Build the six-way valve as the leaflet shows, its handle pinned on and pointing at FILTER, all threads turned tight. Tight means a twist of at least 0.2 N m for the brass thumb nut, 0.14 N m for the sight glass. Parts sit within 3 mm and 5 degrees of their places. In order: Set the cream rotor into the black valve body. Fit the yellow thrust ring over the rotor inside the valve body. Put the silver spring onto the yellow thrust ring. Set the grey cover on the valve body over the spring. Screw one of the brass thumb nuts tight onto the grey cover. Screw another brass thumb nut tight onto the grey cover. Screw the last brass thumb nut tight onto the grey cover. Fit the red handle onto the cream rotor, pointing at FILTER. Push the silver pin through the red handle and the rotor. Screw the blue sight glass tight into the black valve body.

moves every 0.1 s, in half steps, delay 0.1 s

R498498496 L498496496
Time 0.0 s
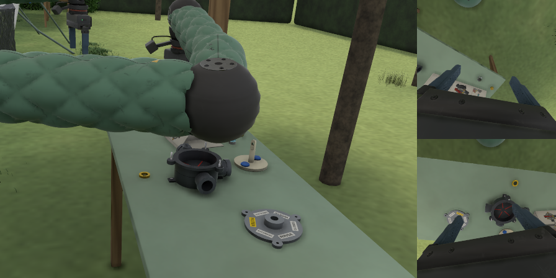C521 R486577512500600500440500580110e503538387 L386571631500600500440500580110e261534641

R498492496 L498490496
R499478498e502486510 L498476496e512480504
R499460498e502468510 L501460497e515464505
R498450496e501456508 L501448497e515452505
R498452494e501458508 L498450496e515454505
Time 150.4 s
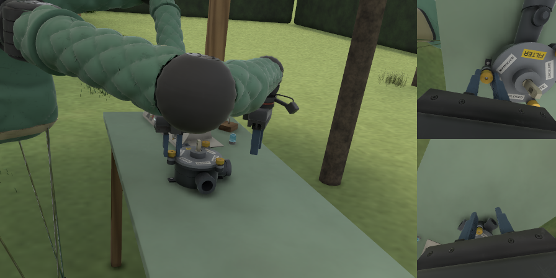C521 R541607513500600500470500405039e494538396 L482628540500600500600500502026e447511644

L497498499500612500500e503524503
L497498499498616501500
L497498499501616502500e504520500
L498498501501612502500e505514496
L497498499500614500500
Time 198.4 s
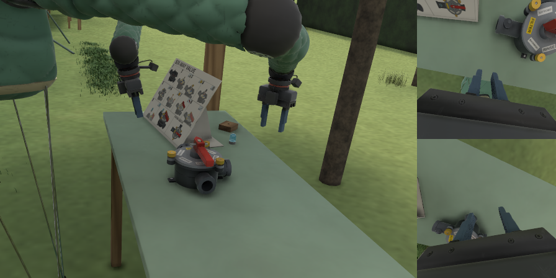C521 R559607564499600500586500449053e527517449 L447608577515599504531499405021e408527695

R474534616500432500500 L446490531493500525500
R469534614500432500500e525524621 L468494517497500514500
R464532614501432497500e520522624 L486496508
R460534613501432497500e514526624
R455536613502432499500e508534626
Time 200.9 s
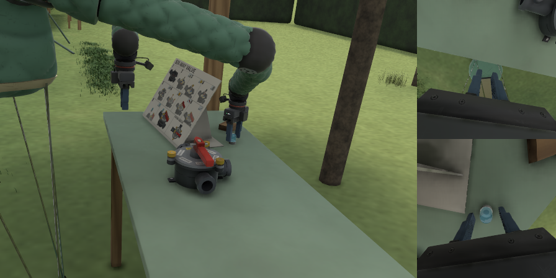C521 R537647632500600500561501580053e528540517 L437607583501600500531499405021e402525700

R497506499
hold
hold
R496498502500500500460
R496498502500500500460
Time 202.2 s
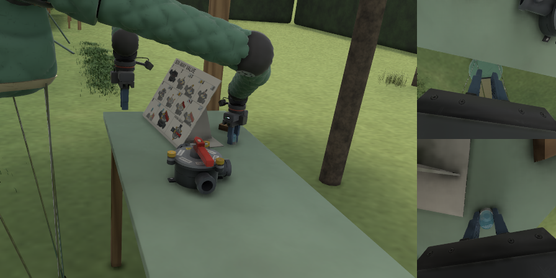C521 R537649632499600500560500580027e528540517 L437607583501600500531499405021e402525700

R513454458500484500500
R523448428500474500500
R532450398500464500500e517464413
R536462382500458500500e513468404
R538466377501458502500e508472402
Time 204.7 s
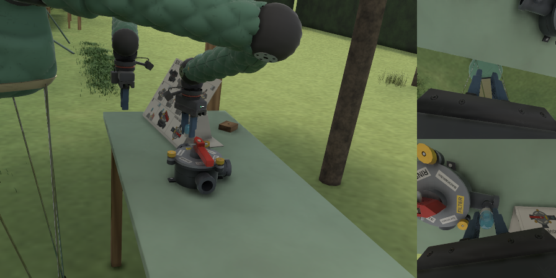C521 R493624575500600500432500574027e530521465 L437607583501600500531499405021e401525700

R496508502
R496516500
R496520500499500498500
R496522500
R496520502
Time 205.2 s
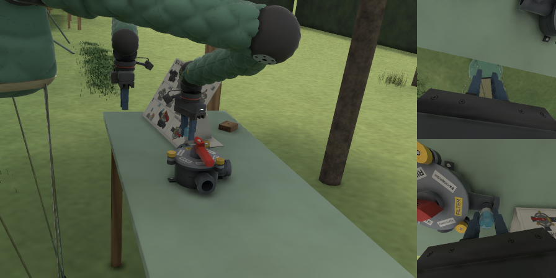C521 R492628575500600500432500574027e530523466 L437607583501600500531499405021e401525700

R496516502
R498512501
R497508499
R497504499
hold
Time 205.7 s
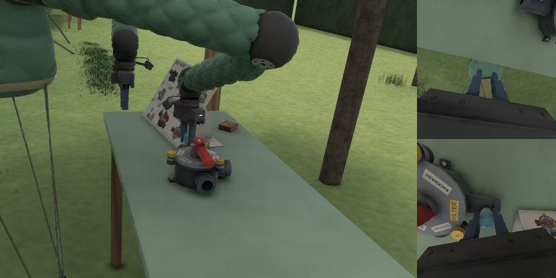C521 R492632575501600500433500574027e530525467 L437607583501600500531499405021e401525700

hold
R496498500500542500500e500508504
R496498500500586500500
R496498500500608500500
R496498500500610500500
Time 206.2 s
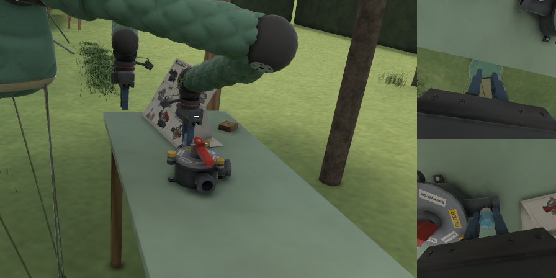C521 R492632576500600500476500597027e529529465 L437607583501600500531499405021e401525700

R496498500500610500500e493528494
R496498500500610500500
R496498500500608500500
R496500500502610499500e492528490
R495500498502610499500
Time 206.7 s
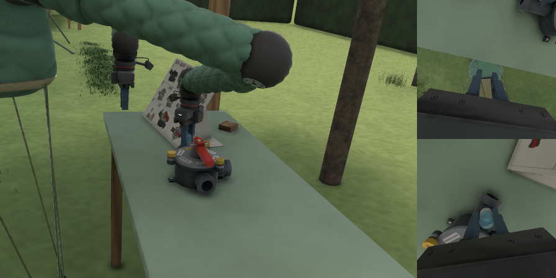C521 R492632576500600500567500574027e527536462 L437607583501600500531499405021e401525700

R495498498502612499500
R495498498502610499500
R495498498500610500500e491528495
R495498498500612500500
R495498498500610500500
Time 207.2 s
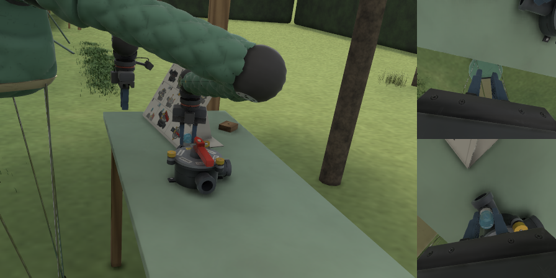C521 R493632576500600501599500484027e524543458 L437607583501600500531499405021e401525700

R495498498500610500500e488530498
R495498498500608500500
R495498498500610500500
R495498498500610500500e488530498
R495498498500612500500
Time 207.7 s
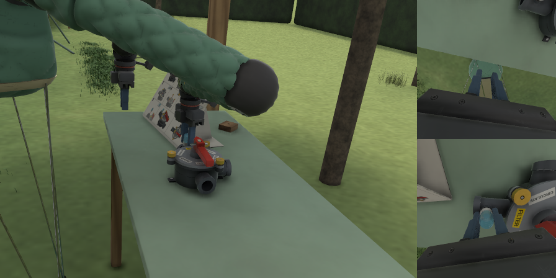C521 R493632576501600500541500409027e521550456 L437607583501600500531499405021e401525700

R493498499500610500500
R493498499500610500500e488532498
R493498499502610499500
R493498499502610499500
R493500499500596500510e487526501
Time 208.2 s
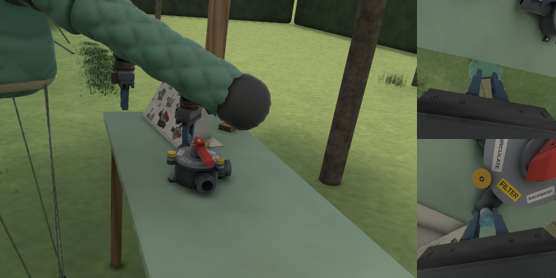C521 R493632576501600500446500416027e517558454 L437607583501600500531499405021e401525700

R494498500500522500500
R494498500500438500500
R496498502500394500500
R498498501500386500500e519468514
R500498500500384500500
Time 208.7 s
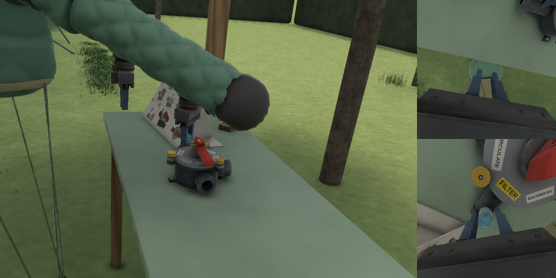C521 R492632575501600500486500401037e519554455 L437607583501600500531499405021e401525700

R498496501500386500500
R496496502500386500500
R496496500500388500500e514472518
R497496499498386501500
R498496501498386501500
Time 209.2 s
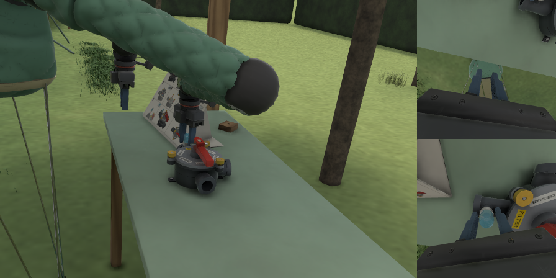C521 R492632575501600500578500437037e523546457 L437607583501600500531499405021e401525700

R496498502500386500500e514474518
R496496502500388500500
R497496499500388500500
R497496499500386500500e511474517
R497498499500386500500
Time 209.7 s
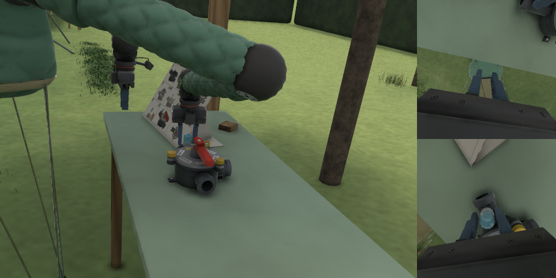C521 R492632575500600500594500534037e526539460 L437607583501600500531499405021e401525700

R496496502500386500500
R496498500498386501500e512472525
R498496501497384499500
R498496501500386500500
R497496499500386500500e509474518
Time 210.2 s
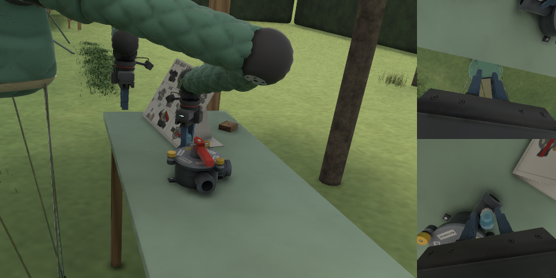C521 R492632576500600500519500598037e528532464 L437607583501600500531499405021e401525700

R497498499500388500500
R498496501500388500500
R498498501498386501500e511472526
R496496502497388499500
R496496502499386498500
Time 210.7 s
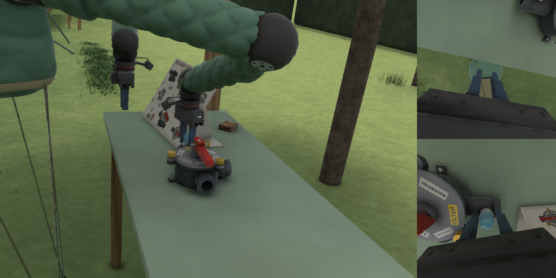C521 R492632576500600499427501568037e531524468 L437607583501600500531499405021e401525700

R497496499500384500500e507472523
R497498499498388501500
R498496501498396501500e508472529
R496498500500434500500
R497496499500474500500
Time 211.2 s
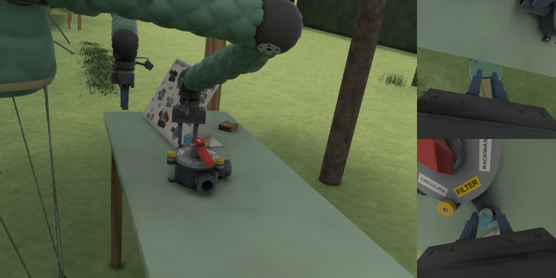C521 R492632576501600500401500484037e532517473 L437607583501600500531499405021e401525700

hold
hold
R498498501499546498482
R498498501499590498500e497526497
R496498500500612500500
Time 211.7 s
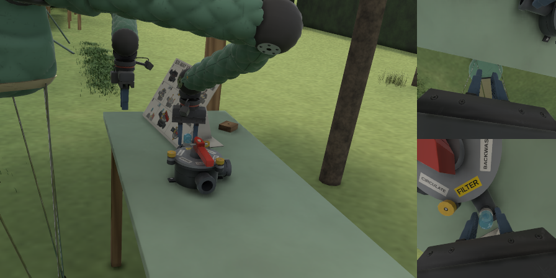C521 R493632575501600499401501512028e532519471 L437607583501600500531499405021e401525700

R496498500502614499500
R496498500502614499500e493534488
R496498500502614499500
R496498500500612500500
R496498500500614500500e492534490
